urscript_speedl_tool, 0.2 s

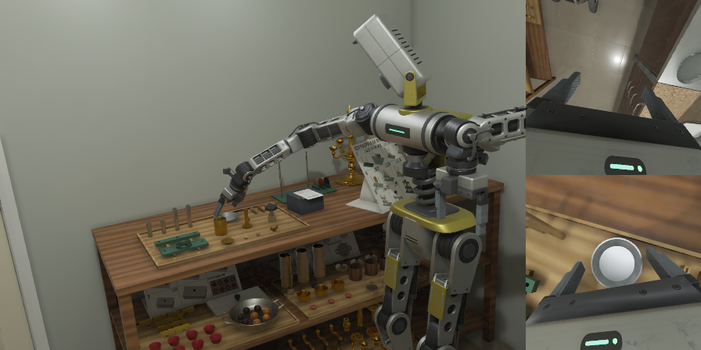R -216 711 2003, -48 81 33, 57 0 82, 110. L 415 475 1114, 0 100 0, 41 0 -91, 110. Base. Camera 774, -2 28 96, 100 9 0

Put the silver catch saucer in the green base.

speedl(in_tool([-0.051, 0.001, 0.064, 0.00, 0.02, 0.00]), a=5) # right
rq_move(0) # right
speedl(in_tool([0.000, 0.000, 0.000, 0.00, 0.00, 0.00]), a=5) # left
rq_move(0) # left
set_base([0.000, 0.000, 0.00])
